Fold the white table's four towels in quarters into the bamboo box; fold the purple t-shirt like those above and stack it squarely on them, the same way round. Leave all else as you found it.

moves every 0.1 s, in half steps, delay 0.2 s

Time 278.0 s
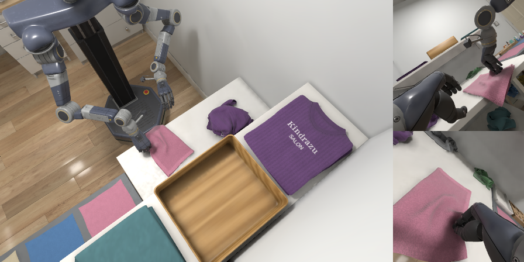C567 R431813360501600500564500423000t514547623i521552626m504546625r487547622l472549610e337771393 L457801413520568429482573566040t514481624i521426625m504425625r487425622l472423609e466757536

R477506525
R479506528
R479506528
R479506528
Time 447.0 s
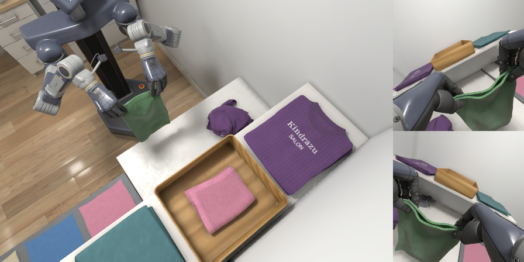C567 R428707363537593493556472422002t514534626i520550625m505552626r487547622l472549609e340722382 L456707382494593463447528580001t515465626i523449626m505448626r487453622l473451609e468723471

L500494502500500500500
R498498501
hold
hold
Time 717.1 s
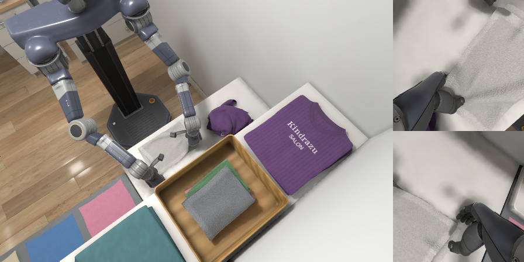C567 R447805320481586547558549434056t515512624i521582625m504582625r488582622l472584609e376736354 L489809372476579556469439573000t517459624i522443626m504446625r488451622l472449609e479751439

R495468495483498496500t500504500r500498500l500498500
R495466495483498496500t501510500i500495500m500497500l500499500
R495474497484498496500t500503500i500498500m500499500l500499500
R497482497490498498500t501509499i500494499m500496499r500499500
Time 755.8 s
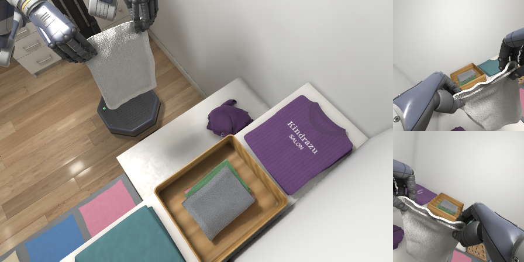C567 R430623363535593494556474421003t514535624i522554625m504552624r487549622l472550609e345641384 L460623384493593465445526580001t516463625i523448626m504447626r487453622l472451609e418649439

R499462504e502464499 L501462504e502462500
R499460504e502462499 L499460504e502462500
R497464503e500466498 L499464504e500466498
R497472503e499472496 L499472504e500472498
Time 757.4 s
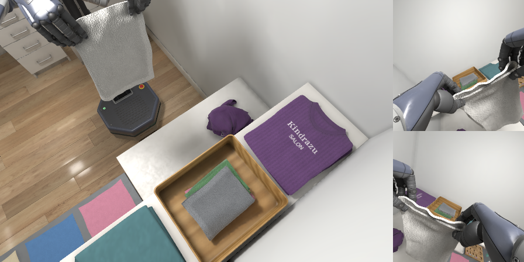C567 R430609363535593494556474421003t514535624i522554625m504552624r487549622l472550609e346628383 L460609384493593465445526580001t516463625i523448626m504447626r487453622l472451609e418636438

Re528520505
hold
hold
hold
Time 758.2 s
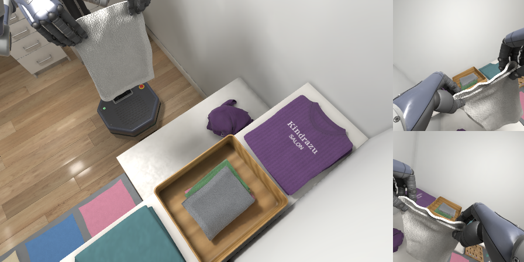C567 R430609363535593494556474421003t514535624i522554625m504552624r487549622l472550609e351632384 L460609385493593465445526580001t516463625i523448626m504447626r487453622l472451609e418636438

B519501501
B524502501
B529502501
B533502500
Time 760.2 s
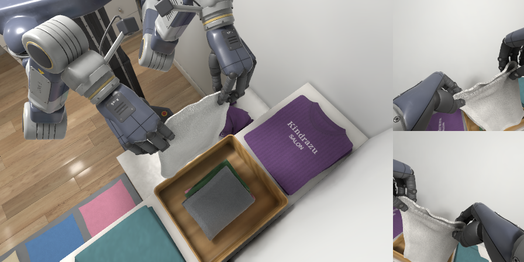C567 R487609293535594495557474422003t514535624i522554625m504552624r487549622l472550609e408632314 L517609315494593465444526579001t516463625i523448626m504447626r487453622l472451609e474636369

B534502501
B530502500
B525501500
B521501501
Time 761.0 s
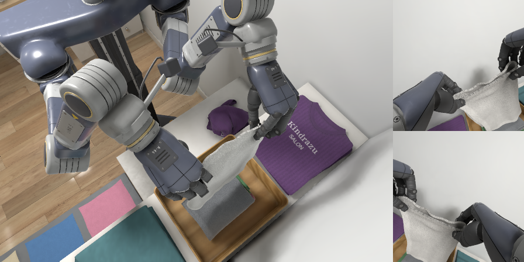C567 R502609276535594495557474422003t514535624i522554625m504552624r487549622l472550609e422632297 L532609298494593465444526579001t516463625i523448626m504447626r487453622l472451609e488636352

hold
hold
hold
hold
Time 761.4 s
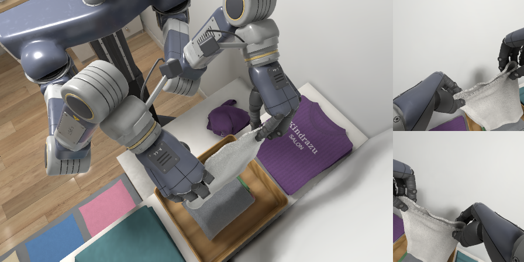C567 R502609276535593495557474422003t514535624i522554625m504552624r487549622l472550609e423632295 L532609298494593465444526579001t516463625i523448626m504447626r487453622l472451609e489636350

hold
hold
hold
hold
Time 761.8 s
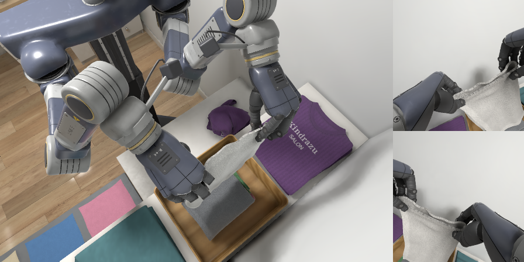C567 R502609275535594495558474422003t514535624i522554625m504552624r487549622l472550609e423632295 L532609297494593465444526579001t516463625i523448626m504447626r487453622l472451609e489636350

R497498505
hold
hold
hold
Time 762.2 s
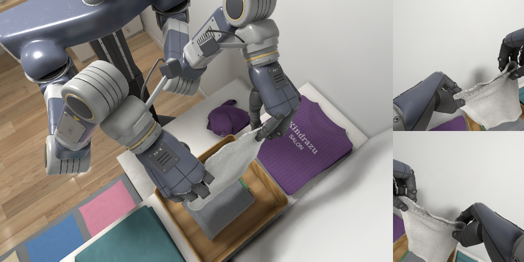C567 R502609276535593495557474422003t514535624i522554625m504552624r487549622l472550609e423632295 L532609298494593465444526579001t516463625i523448626m504447626r487453622l472451609e489636350

hold
hold
hold
hold
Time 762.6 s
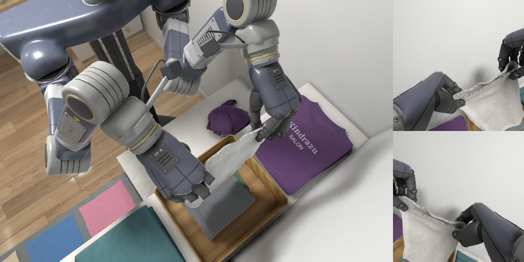C567 R502609275535594495557474422003t514535624i522554625m504552624r487549622l472550609e423632295 L532609297494593465444526579001t516463625i523448626m504447626r487453622l472451609e489636350

hold
hold
hold
hold
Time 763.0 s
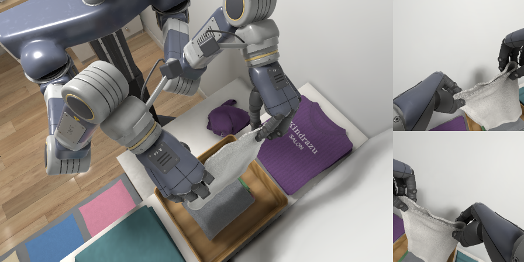C567 R502609276535593495557474422003t514535624i522554625m504552624r487549622l472550609e423632295 L532609297494593465444526579001t516463625i523448626m504447626r487453622l472451609e489636350

hold
hold
hold
hold
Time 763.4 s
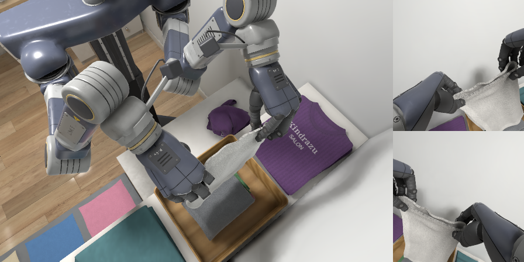C567 R502609275535594495557474422003t514535624i522554625m504552624r487549622l472550609e423632295 L532609297494593465444526579001t516463625i523448626m504447626r487453622l472451609e489636350

hold
hold
hold
hold
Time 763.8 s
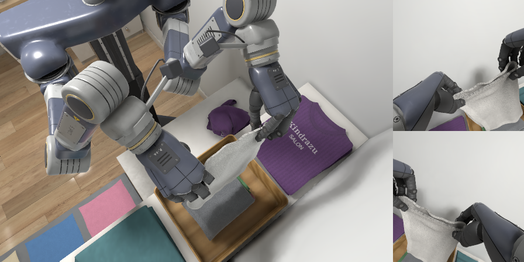C567 R502609276535594495557474422003t514535624i522554625m504552624r487549622l472550609e423632295 L532609297494593465444526579001t516463625i523448626m504447626r487453622l472451609e489636350

hold
hold
hold
hold
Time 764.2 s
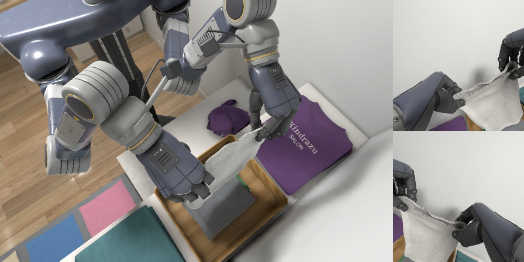C567 R502609276535594495557474422003t514535624i522554625m504552624r487549622l472550609e423632295 L532609297494593465444526579001t516463625i523448626m504447626r487453622l472451609e489636350

hold
hold
hold
hold
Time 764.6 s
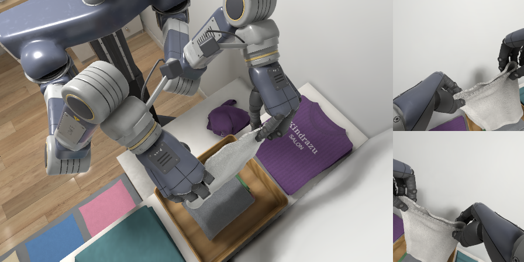C567 R502609276535594495557474422003t514535624i522554625m504552624r487549622l472550609e423632295 L532609297494593465444526579001t516463625i523448626m504447626r487453622l472451609e489636350

hold
hold
hold
hold
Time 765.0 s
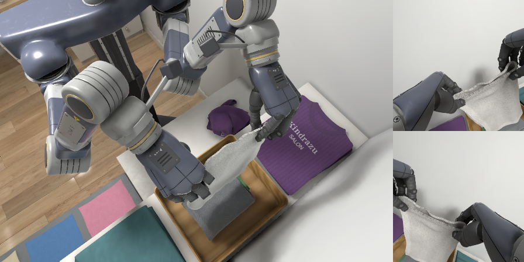C567 R502609276535594495557474422003t514535624i522554625m504552624r487549622l472550609e423632295 L532609297494593465444526579001t516463625i523448626m504447626r487453622l472451609e489636350

hold
hold
hold
hold
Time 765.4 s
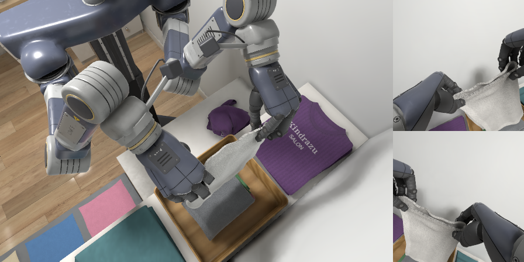C567 R502609276535594495557474422003t514535624i522554625m504552624r487549622l472550609e423632295 L532609297494593465444526579001t516463625i523448626m504447626r487453622l472451609e489636350

hold
hold
hold
hold
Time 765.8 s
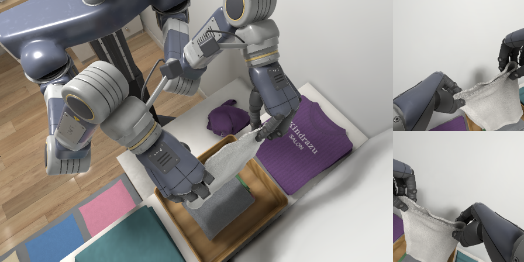C567 R502609276535594495557474422003t514535624i522554625m504552624r487549622l472550609e423632295 L532609297494593465444526579001t516463625i523448626m504447626r487453622l472451609e489636350

hold
hold
R497500503 L497502503
R495504503 L497504505
R493510504502500499500 L493506504502500499500
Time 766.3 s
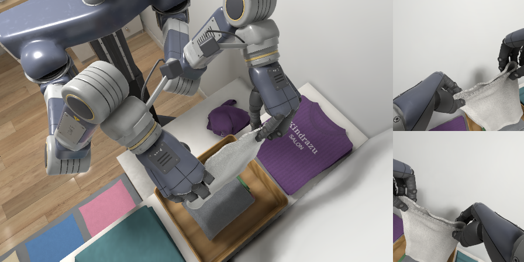C567 R502610276535594495557474422003t514535624i522554625m504552624r487549622l472550609e423632295 L532609297494593465444526579001t516463625i523448626m504447626r487453622l472451609e489636350

R488514507503500497500 L488510505503500497500
R486520507505500497500 L486512507505500497500
R484522506505500497500 L484514506505500497500
R484522508505500497500 L484516506505500497500
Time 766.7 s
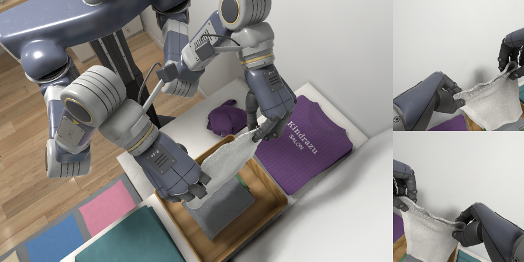C567 R500613276537593497557475422003t514535624i522554625m504552624r487549622l472550609e422636294 L530612298495594467444525579001t516463625i523448626m504447626r487453622l472451609e488638350

R484522508505500497500 L486516507505500497500
R486522507505500497500 L486516507505500497500
R486522507505500497500 L486516507505502497500
R487520509505500497500 L488514507503502497500
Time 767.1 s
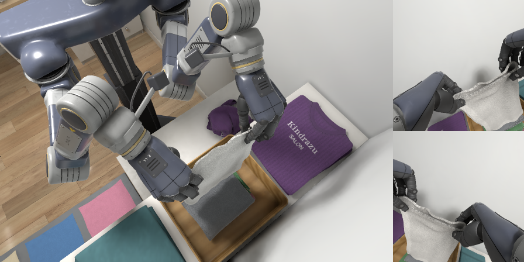C567 R497618277539592500556476421003t514535624i522554625m504552624r487549622l472550609e420641292 L527615298497595470445524580001t516463625i523448626m504447626r487453622l472451609e486641349

R488518507505500497500 L488510505503500497500
R490512506 L492506506
R495506505 L497504505502500499500
L499502506
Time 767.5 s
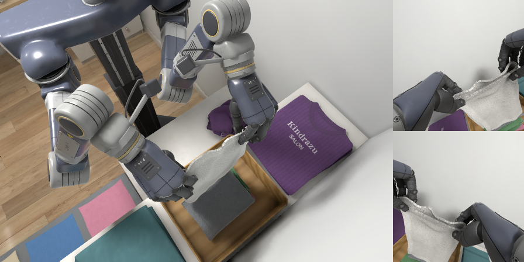C567 R495622278541591503555477420003t514535624i522554625m504552624r487549622l472550609e417647291 L525618299499596472446523581001t516463625i523448626m504447626r487453622l472451609e484644349

hold
hold
hold
hold
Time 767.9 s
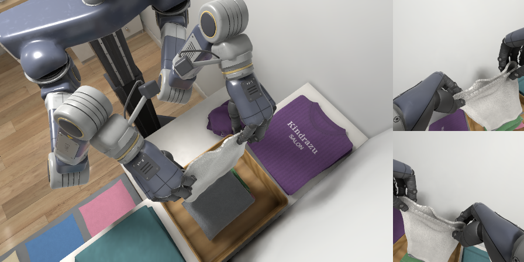C567 R495623278541591503556477420003t514535624i522554625m504552624r487549622l472550609e417648291 L524619299500596473446522581001t516463625i523448626m504447626r487453622l472451609e484645349

R499498506
L499498506
R501498506
hold
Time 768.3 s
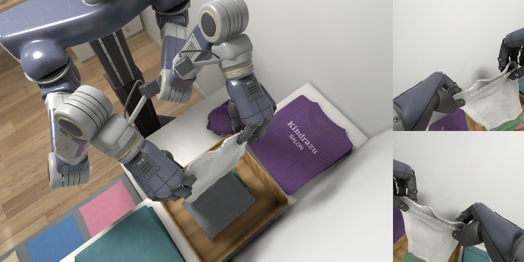C567 R495623278541591503556477420003t514535624i522554625m504552624r487549622l472550609e417648291 L524619299500596473446522581001t516463625i523448626m504447626r487453622l472451609e484645349

hold
hold
hold
hold
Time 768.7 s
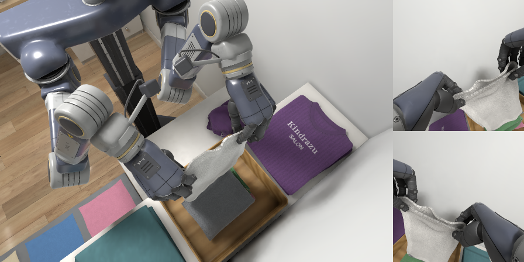C567 R495623278541591503556477420003t514535624i522554625m504552624r487549622l472550609e417648291 L524619300500596473446522581001t516463625i523448626m504447626r487453622l472451609e484645349

R499498504500500498500
hold
hold
hold
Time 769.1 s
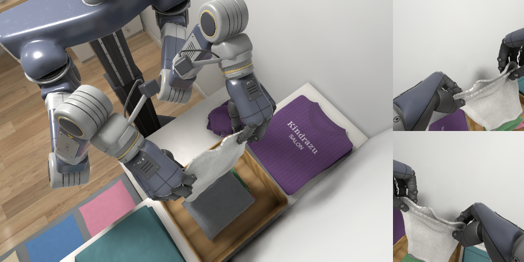C567 R495623278542591503555477420003t514535624i522554625m504552624r487549622l472550609e417648291 L524619300500596473446522581001t516463625i523448626m504447626r487453622l472451609e484645349

hold
R500502502 L501502502
R500508500 L502508500
R503514495501498502500 L503516497500500502500
R504520491 L506522491501498504500
R507526487501500502500 L509526488
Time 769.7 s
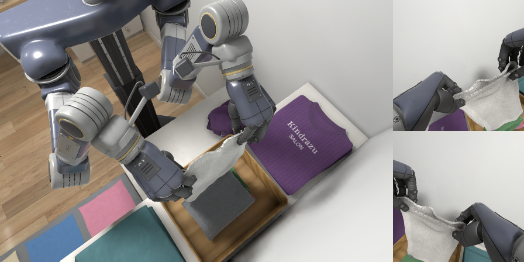C567 R495624277541591504556478420003t514535624i522554625m504552624r487549622l472550609e417649291 L525621299499596473446522581001t516463625i523448626m504447626r487453622l472451609e484647349

R510528484503500503500 L512530486501498502500
R514528483503498503500 L514532485501500504500
R514528483501498504500e500508500 L514530485501500504500
R514526483501500504500 L514530485503498503500
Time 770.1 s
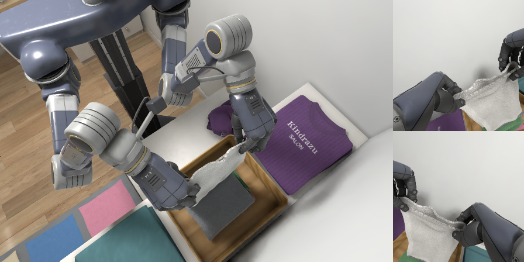C567 R497631273539592506557481420003t514535624i522554625m504552624r487549622l472550609e417653291 L527628295497597474444520581001t516463625i523448626m504447626r487453622l472451609e485650349

R513524482503500503500 L514528483503498503500
R514526483503500503500 L514528483503500503500
R515526481503500505500 L515528481503500503500
R515524481 L517526480501500504500
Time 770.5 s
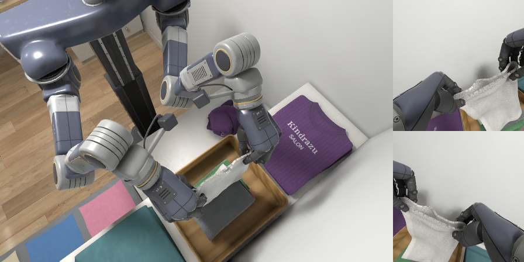C567 R501637269536593508558484420003t514535624i522554625m504552624r487549622l472550609e417655291 L530634290494597477444516581001t516463625i523448626m504447626r487453622l472451609e486653349

R515524481501500502500 L517524480501500504500
R515522479503500503500 L515524481501500502500
R515522479503500505500 L515526481501500502500
R515522481501500504500 L517526481503500505500
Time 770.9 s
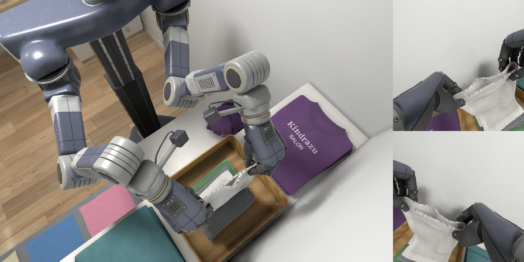C567 R504643263534594510558487420003t514535624i522554625m504552624r487549622l472550609e419656292 L534640285491597478443513581001t516463625i523448626m504447626r487453622l472451609e489654349

R515522481501500502500 L517526480
R515524481503500503500 L515524479501500502500
R515526481503500503500 L515526481503500503500
R515524481503500505500 L515526481503500503500
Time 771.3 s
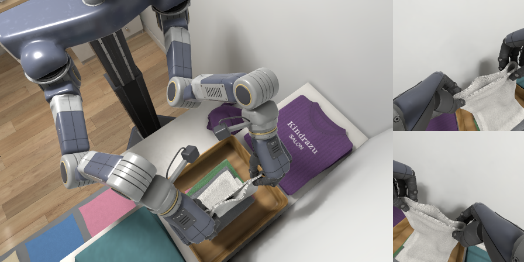C567 R508649259531594512559491420003t514535624i522554625m504552624r487549622l472550609e422656292 L538647280488597481443509582001t516463625i523448626m504447626r487453622l472451609e491655349

R515524481 L515528481503500505500
R515524481503500503500 L514526483503498505500
R515526481503500505500 L514526483
R515524481503500505500 L515526481503500503500
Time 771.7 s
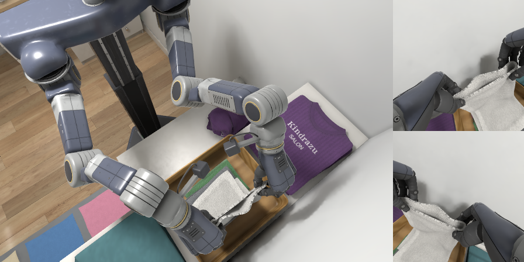C567 R511654254529595514559494420003t514535624i522554625m504552624r487549622l472550609e424656293 L541652275485597483443506582001t516463625i523448626m504447626r487453622l472451609e494654350

R514524483503500503500 L514528483503500505500
R512522484501500502500 L512524484501500504500
R509520488501500502500 L512520486501500502500
R506514491501500502500 L506512493502500500500
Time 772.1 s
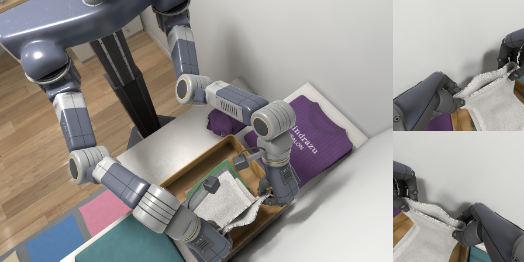C567 R515660249525595517560498420003t514535624i522554625m504552624r487549622l472550609e428654295 L545659270482597486442502582001t516463625i523448626m504447626r487453622l472451609e499652351

R503506497 L502508499
R500500502
hold
L499498504
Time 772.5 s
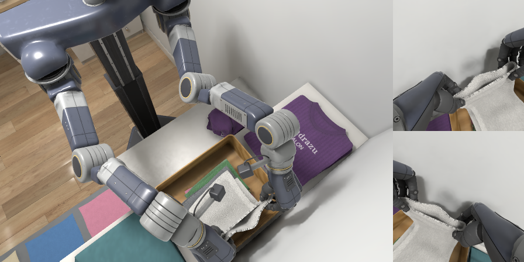C567 R516663247524596517560500420003t514535624i522554625m504552624r487549622l472550609e430653296 L546661268482597487442500582001t516463625i523448626m504447626r487453622l472451609e501651351

hold
hold
hold
hold
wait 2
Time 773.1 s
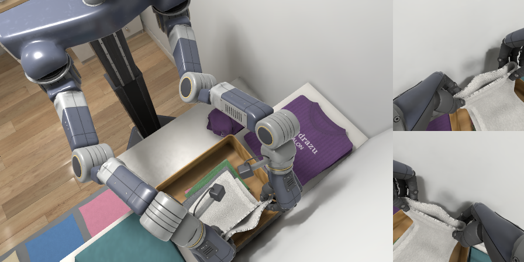C567 R516663247524596517560499420003t514535624i522554625m504552624r487549622l472550609e430653296 L546661268482597486442501582001t516463625i523448626m504447626r487453622l472451609e501651351

R497502505 L497504505500500502500
R497508505500500502500 L496510507
R496516507499502504500 L496520509500500502500
R493520511 L493528511499500504500
R488524516498502501500e483524494 L490530516497502503500e482532500
R485526519494500501500 L485530521494502501500
